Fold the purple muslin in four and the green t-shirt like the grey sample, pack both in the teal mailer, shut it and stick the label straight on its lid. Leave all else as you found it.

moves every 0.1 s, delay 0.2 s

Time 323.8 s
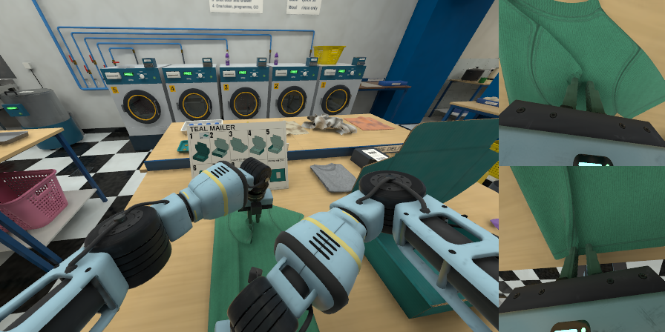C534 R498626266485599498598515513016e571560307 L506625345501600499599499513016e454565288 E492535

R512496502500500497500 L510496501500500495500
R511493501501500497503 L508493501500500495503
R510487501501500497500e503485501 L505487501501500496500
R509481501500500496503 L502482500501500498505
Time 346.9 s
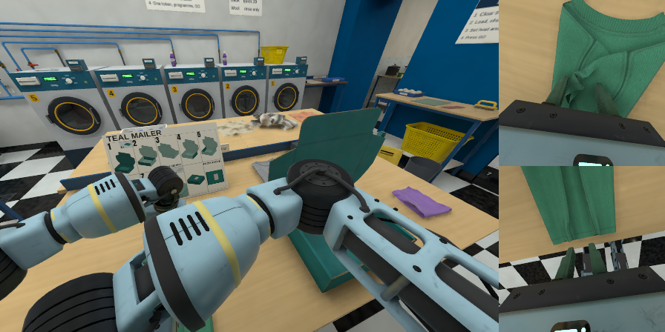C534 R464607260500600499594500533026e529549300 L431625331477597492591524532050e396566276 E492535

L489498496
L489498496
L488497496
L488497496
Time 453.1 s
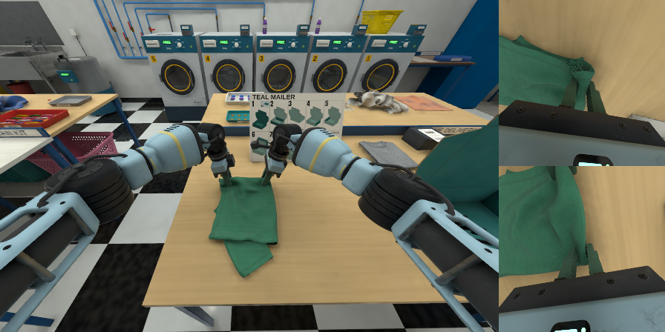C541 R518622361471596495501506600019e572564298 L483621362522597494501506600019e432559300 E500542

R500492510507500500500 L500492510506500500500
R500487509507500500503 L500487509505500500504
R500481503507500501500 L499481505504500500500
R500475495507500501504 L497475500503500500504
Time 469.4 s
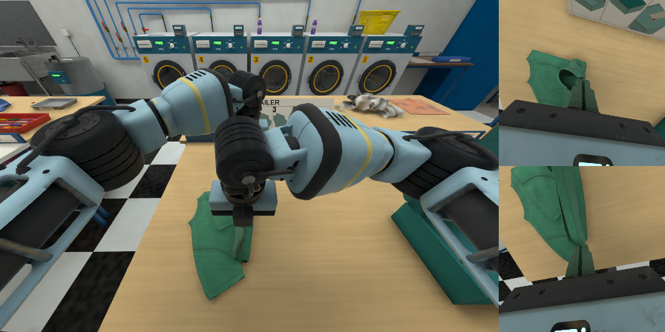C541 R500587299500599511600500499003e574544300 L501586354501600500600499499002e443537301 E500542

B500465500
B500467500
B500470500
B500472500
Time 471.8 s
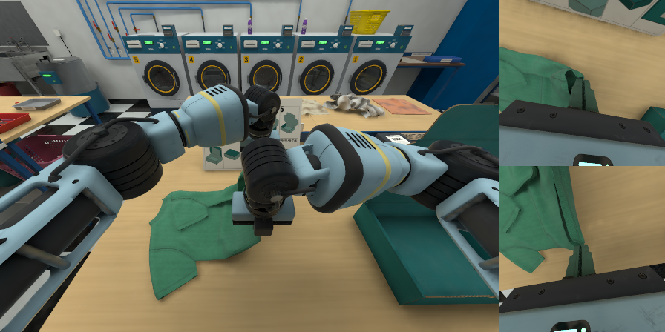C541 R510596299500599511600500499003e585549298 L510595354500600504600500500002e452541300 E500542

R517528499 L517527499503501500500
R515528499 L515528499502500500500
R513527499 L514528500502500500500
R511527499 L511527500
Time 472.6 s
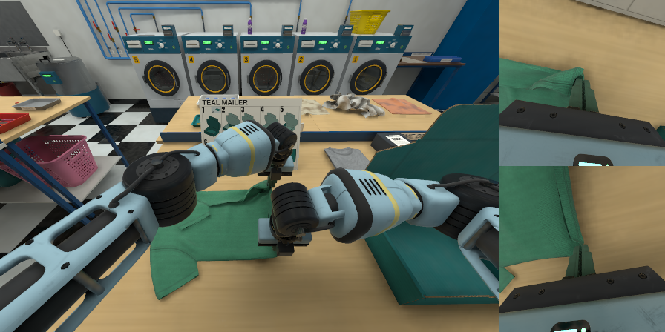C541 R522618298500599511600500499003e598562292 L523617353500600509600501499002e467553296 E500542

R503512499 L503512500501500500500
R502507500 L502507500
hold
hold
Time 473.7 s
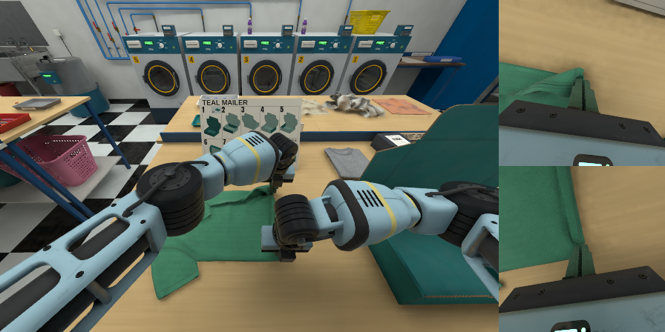C541 R524624297500599511600500499003e600565290 L524624353500599510600501499002e470557294 E500542

hold
L500501500500500499514
L501502500
L507502500500500496500
L514501499500501492500
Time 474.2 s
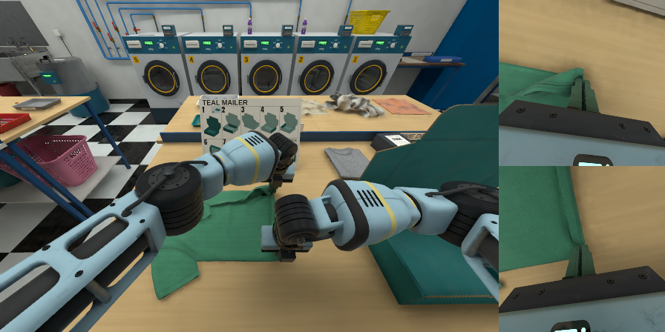C541 R524624297500599511600500499003e600565290 L524624353500599510600500499009e469557295 E500542

L518499498500501490500
L519497498500501489500
L518491498500501490500
L514485498500501493500
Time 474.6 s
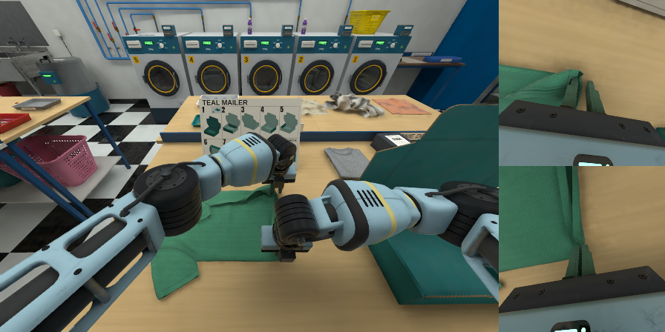C541 R524624297500599511600500499003e600565290 L529624353510599510600490498016e468558295 E500542

L506474498500501496500
L498465499500500499500
L486463500499499503500
L480466500498499507500
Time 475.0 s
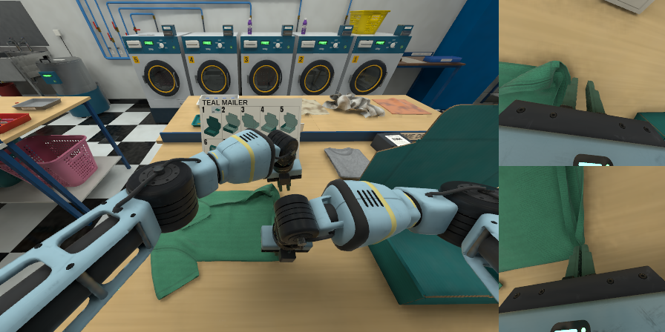C541 R524624297500599511600500499003e600565290 L535617352521597510598479497016e465556296 E500542

L485480500
L495494499499500502500
hold
hold
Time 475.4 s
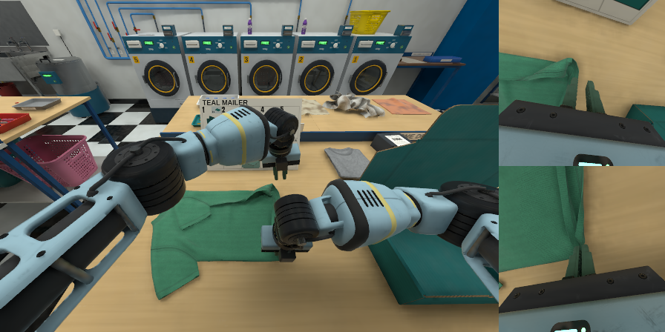C541 R524624297500599511600500499003e600565290 L529604352515598509599485498016e461548298 E500542

hold
hold
R500502500500500500513
R501504500
R507503500
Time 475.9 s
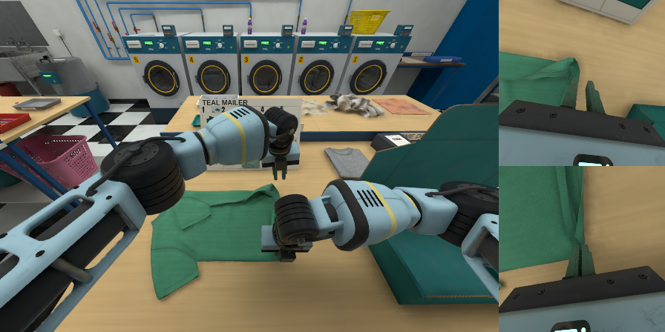C541 R524624297500599511600500499003e600565290 L529604352514599509599486498016e461548298 E500542

R514501500
R518500500
R518499500
R517496500
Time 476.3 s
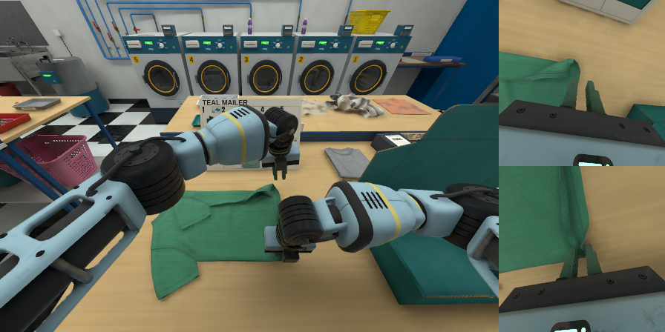C541 R528625297500599511600500499016e605565287 L529604351514599509599486498016e461548298 E500542

R516491499
R511481497
R506475496
R503483497
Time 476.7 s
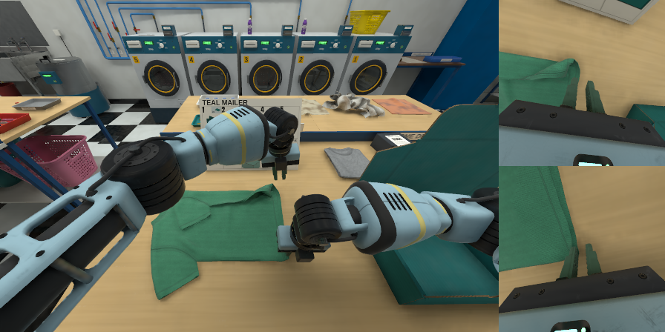C541 R535623297500599510600500499016e612562284 L529604351514599508599486498016e461548298 E500542

R501494499
hold
hold
R500499499500498500500 L499500500500498500500
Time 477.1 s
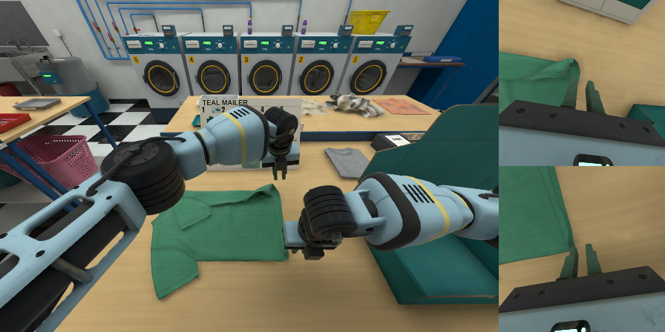C541 R536616296500599511600500499016e613560284 L529604352514599509599486498016e461548298 E500542

R500498498500495500500 L499501500500495500500
R500497498500493500500 L498501501499493500500
R500497497500493500503e500494501 L498501500499493500500
R500496497500493499500 L499501500499493500500
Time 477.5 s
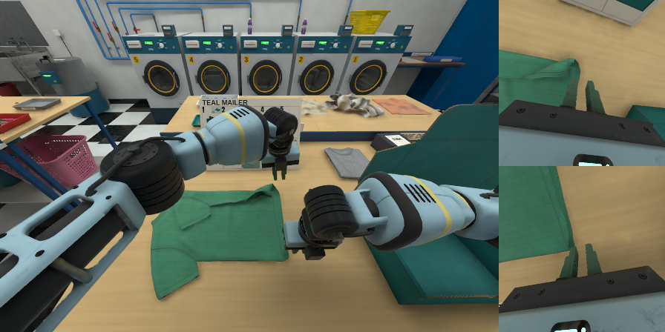C541 R536616295500599511600500503016e613560284 L528604352514599509599486502016e461548298 E500542

R500496497500492499500 L498501500499492500503
R499495497501491500500 L498501500499490499500
R499495497501490500500 L498502500499489499500
R500495497501489499500 L498502500499489500500
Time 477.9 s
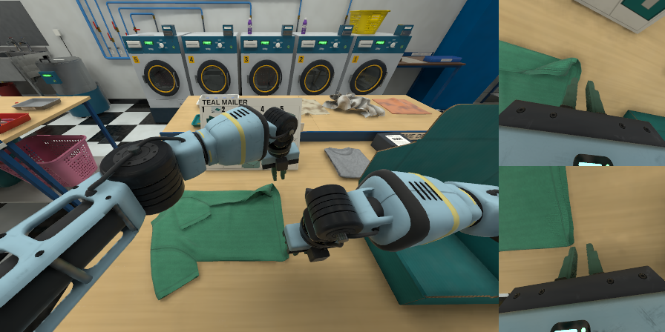C541 R536614294499599511599499516019e613557284 L528604351513599509598486515019e460548299 E500542

R500495496500488499503 L497502500499488500500
R500495496500487499500 L497502500499487500500
R499496496501486499500 L497503500498486500504
R499496496501485499500 L497503500498484499500
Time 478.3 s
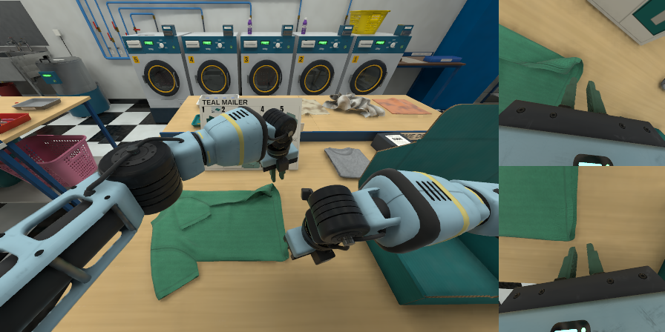C541 R536612292498599511595498530022e613556284 L527605351512599509594486530019e460548299 E500542

R499497496500484499500 L497503500498483499505
R499498497500483499500 L496503500498483500500
R499499498501483499504e501494500 L496503500498483500500
R499500498501482499500 L496503500498483500500
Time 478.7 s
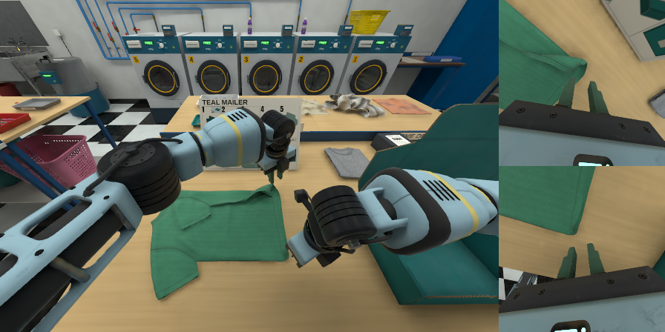C541 R536610291497599512586496551022e614554284 L525606352511599509584486552025e459549299 E500542

R498500497501482499500 L496503500498482499503
R498501497501482499500 L497503500498482499500
R498500498501482499500 L496503500498483500500
R497500498501482498500 L496503499498483500500
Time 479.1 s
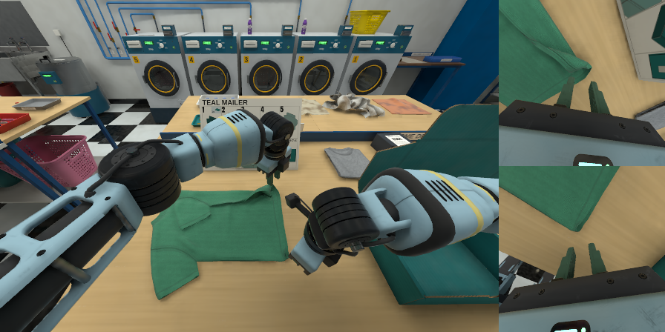C541 R535610290496599512569494572026e614553284 L523608352509599508568488573028e459550299 E500542

R497500498500483498504 L497503500498483500503
R497500499500484499500 L497503500499484500500
R497500499501485499500 L497503500499485499500
R497500499501486499500e497495502 L497502500499487499500
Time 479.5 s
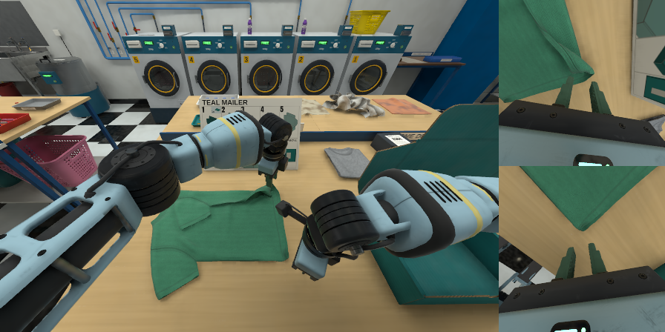C541 R534610289495599511547492588026e613552285 L522609352507599507546490588031e459550299 E500542

R497500499501487499500 L497502500498487500503
R497500499500488499500 L497502500498488500500
R497500499500489499500 L498502499499490500500
R498500500500490499503 L498501500499491500500
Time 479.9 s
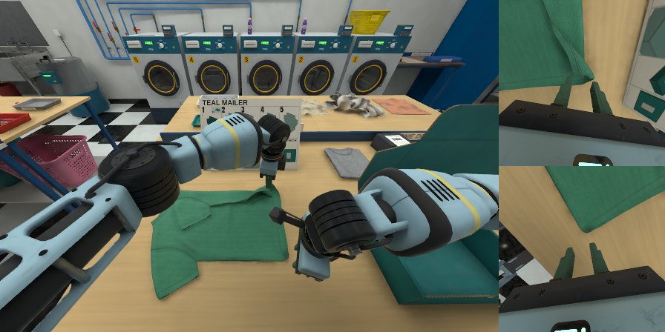C541 R533611289494599511527491596030e612551286 L521610352506600507527492596034e458551299 E500542

R498500500500492500500 L498501500499491500500
R498500500501493500500 L499501500499492499500
R498500499501493499500 L499501500500493500500
R498500499500493499500 L498501500500493500500
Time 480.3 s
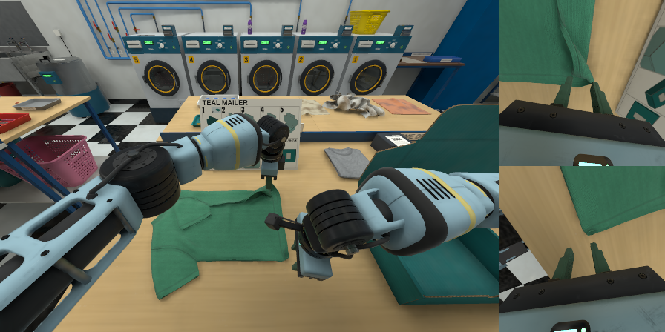C541 R532611288494599510512491599033e611551286 L520611352505600506512494599034e458551299 E500542

R499500500500494500500 L498501500499494500500
R499500500500496500500
hold
hold
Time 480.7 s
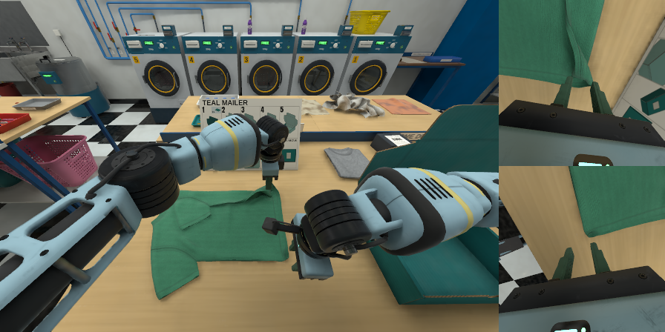C541 R531611288493599510501490599033e611551287 L519612352505600505501495600034e458551299 E500542

hold
L500505498500500500503
L501510496500500500504
L500515496
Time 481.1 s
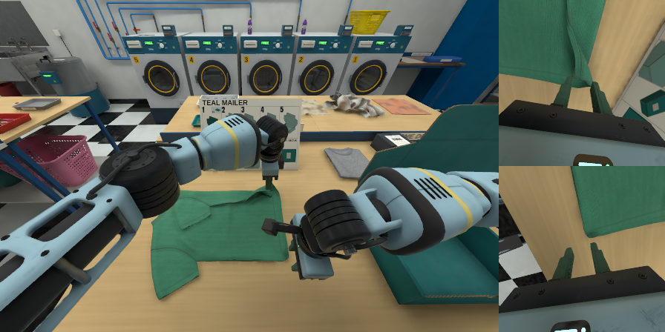C541 R531611288494599510501490599033e610551287 L519612352505600505501495600034e458551299 E500542

L500518496
L500519497
L500519499
L500516500
